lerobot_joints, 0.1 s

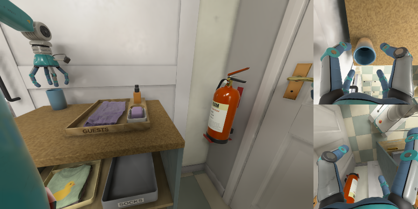R joints 110 40 -92 96 -67 78 164, 433 -71 170, 0 -1 -100, 0 100 -1, 98, tips 0 -56 123, 96 0 108, 0 56 123, -96 0 108. L joints 49 123 -88 72 -51 70 -128, 175 779 131, -1 0 -100, 14 -99 0, 85, tips 0 49 123, 49 0 123, 0 -49 123, -49 0 123. Torso joints 435. Base. Head 43 20. Camera 144 64 209, 69 64 -34, 68 -73 0
{"right_j1.pos": 110.3, "right_j2.pos": 39.9, "right_j3.pos": -91.5, "right_j4.pos": 96.3, "right_j5.pos": -67.4, "right_j6.pos": 77.9, "right_j7.pos": 163.7, "right_grip.pos": 78, "right_thumb_x.pos": 0.0, "right_thumb_y.pos": -55.9, "right_thumb_z.pos": 123.2, "right_index_x.pos": 96.2, "right_index_y.pos": 0.0, "right_index_z.pos": 108.3, "right_middle_x.pos": 0.0, "right_middle_y.pos": 55.9, "right_middle_z.pos": 123.4, "right_ring_x.pos": -96.4, "right_ring_y.pos": 0.0, "right_ring_z.pos": 108.3, "left_j1.pos": 49.1, "left_j2.pos": 123.0, "left_j3.pos": -87.6, "left_j4.pos": 72.5, "left_j5.pos": -51.0, "left_j6.pos": 70.2, "left_j7.pos": -128.5, "left_grip.pos": 67, "left_thumb_x.pos": 0.0, "left_thumb_y.pos": 49.3, "left_thumb_z.pos": 123.2, "left_index_x.pos": 49.2, "left_index_y.pos": 0.0, "left_index_z.pos": 123.4, "left_middle_x.pos": 0.0, "left_middle_y.pos": -48.9, "left_middle_z.pos": 123.1, "left_ring_x.pos": -49.0, "left_ring_y.pos": 0.0, "left_ring_z.pos": 123.1, "t1.pos": 435.2, "forward.pos": 0.0, "left.pos": 0.0, "turn_left.pos": 0.0, "pan.pos": 43.1, "tilt.pos": 20.0}

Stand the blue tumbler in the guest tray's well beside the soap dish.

{"right_j1.pos": 110.3, "right_j2.pos": 39.9, "right_j3.pos": -91.6, "right_j4.pos": 96.3, "right_j5.pos": -67.4, "right_j6.pos": 77.9, "right_j7.pos": 163.7, "right_grip.pos": 78, "right_thumb_x.pos": 0.0, "right_thumb_y.pos": -56.0, "right_thumb_z.pos": 123.2, "right_index_x.pos": 96.6, "right_index_y.pos": 0.0, "right_index_z.pos": 108.0, "right_middle_x.pos": 0.0, "right_middle_y.pos": 55.9, "right_middle_z.pos": 123.3, "right_ring_x.pos": -96.6, "right_ring_y.pos": 0.0, "right_ring_z.pos": 108.1, "left_j1.pos": 48.9, "left_j2.pos": 122.8, "left_j3.pos": -88.7, "left_j4.pos": 71.9, "left_j5.pos": -50.2, "left_j6.pos": 69.4, "left_j7.pos": -129.6, "left_grip.pos": 67, "left_thumb_x.pos": 0.0, "left_thumb_y.pos": 49.4, "left_thumb_z.pos": 122.6, "left_index_x.pos": 48.8, "left_index_y.pos": 0.0, "left_index_z.pos": 123.0, "left_middle_x.pos": 0.0, "left_middle_y.pos": -48.8, "left_middle_z.pos": 122.7, "left_ring_x.pos": -49.0, "left_ring_y.pos": 0.0, "left_ring_z.pos": 123.0, "t1.pos": 435.2, "forward.pos": 0.0, "left.pos": 0.0, "turn_left.pos": 0.0, "pan.pos": 43.1, "tilt.pos": 20.0}
